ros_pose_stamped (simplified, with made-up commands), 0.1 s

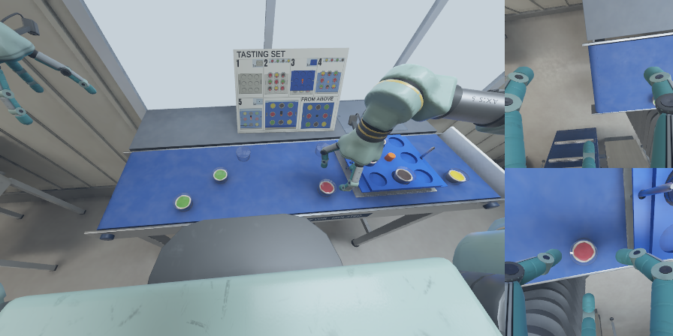R 348 -280 107, 0 -1 -100, -67 -74 1, 77, tips 0 -47 146, 40 23 146, -40 23 146. L 520 457 271, 0 0 -100, 39 -92 0, 142, tips 0 82 147, 71 -41 147, -71 -41 147. Base. Camera 98 -6 507, 58 -5 -81, -8 -100 0
right_pose: {position: {x: 0.3481, y: -0.2803, z: 0.1067}, orientation: {x: 0.934, y: -0.357, z: 0.001, w: 0.004}}
right_gripper: {position: 0.0770}
right_thumb: {thumb_x: 0.0000, thumb_y: -0.0467, thumb_z: 0.1465}
right_index: {index_x: 0.0404, index_y: 0.0229, index_z: 0.1461}
right_middle: {middle_x: -0.0404, middle_y: 0.0228, middle_z: 0.1462}
left_pose: {position: {x: 0.5198, y: 0.4571, z: 0.2710}, orientation: {x: -0.980, y: -0.201, z: -0.001, w: 0.002}}
left_gripper: {position: 0.1421}
left_thumb: {thumb_x: 0.0000, thumb_y: 0.0820, thumb_z: 0.1466}
left_index: {index_x: 0.0711, index_y: -0.0410, index_z: 0.1465}
left_middle: {middle_x: -0.0711, middle_y: -0.0410, middle_z: 0.1465}
base: {forward: 0.0000, left: 0.0000, turn_left: 0.000}

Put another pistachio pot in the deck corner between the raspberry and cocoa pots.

right_pose: {position: {x: 0.3479, y: -0.2055, z: 0.1006}, orientation: {x: 0.934, y: -0.358, z: 0.000, w: 0.001}}
right_gripper: {position: 0.0772}
right_thumb: {thumb_x: 0.0000, thumb_y: -0.0469, thumb_z: 0.1465}
right_index: {index_x: 0.0399, index_y: 0.0232, index_z: 0.1460}
right_middle: {middle_x: -0.0407, middle_y: 0.0231, middle_z: 0.1463}
left_pose: {position: {x: 0.5198, y: 0.4573, z: 0.2711}, orientation: {x: -0.980, y: -0.201, z: -0.001, w: 0.001}}
